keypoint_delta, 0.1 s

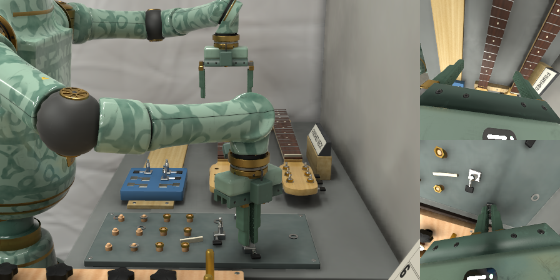R 64 439 876, 0 100 0, 83 0 55, 8. L 41 305 1435, 0 100 -1, 100 0 -3, 110. Base. Camera 469, 0 29 96, 100 1 0

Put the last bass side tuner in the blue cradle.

R499475501507499504493499496 L500500500 B500500500
